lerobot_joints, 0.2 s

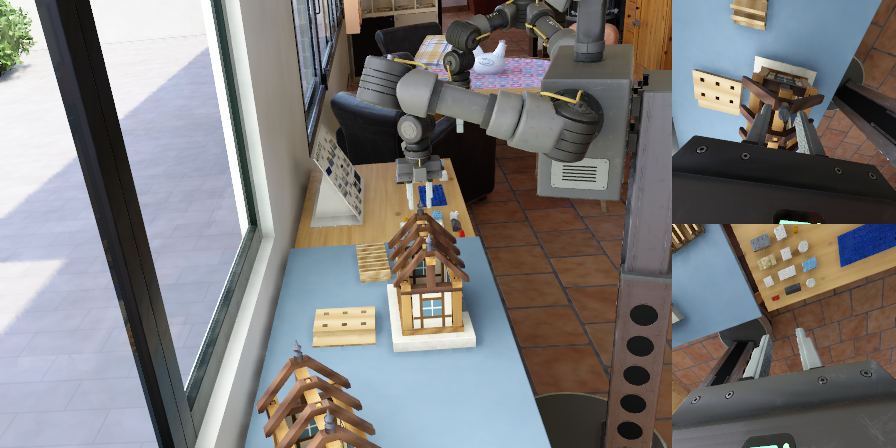R joints 126 56 -126 119 -76 15 -45, 441 -398 336, 0 0 -100, 23 -97 0, 34. L joints 109 14 -110 119 -67 9 126, 431 100 288, 0 0 -100, -92 -38 0, 34. Torso joints 818. Base. Camera -28 1596 978, 39 -82 -42, -92 -38 -10
{"right_j1.pos": 126.2, "right_j2.pos": 55.7, "right_j3.pos": -126.3, "right_j4.pos": 119.1, "right_j5.pos": -75.8, "right_j6.pos": 14.6, "right_j7.pos": -44.6, "right_grip.pos": 31, "left_j1.pos": 109.2, "left_j2.pos": 13.6, "left_j3.pos": -110.4, "left_j4.pos": 119.2, "left_j5.pos": -67.4, "left_j6.pos": 8.8, "left_j7.pos": 126.3, "left_grip.pos": 31, "t1.pos": 818.2, "forward.pos": 0.0, "left.pos": 0.0, "turn_left.pos": 0.0}

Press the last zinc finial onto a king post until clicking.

{"right_j1.pos": 126.2, "right_j2.pos": 55.7, "right_j3.pos": -126.3, "right_j4.pos": 119.3, "right_j5.pos": -75.8, "right_j6.pos": 14.5, "right_j7.pos": -44.4, "right_grip.pos": 31, "left_j1.pos": 113.8, "left_j2.pos": 16.1, "left_j3.pos": -108.8, "left_j4.pos": 120.9, "left_j5.pos": -68.2, "left_j6.pos": 13.6, "left_j7.pos": 126.0, "left_grip.pos": 31, "t1.pos": 818.5, "forward.pos": 0.0, "left.pos": 0.0, "turn_left.pos": 0.0}
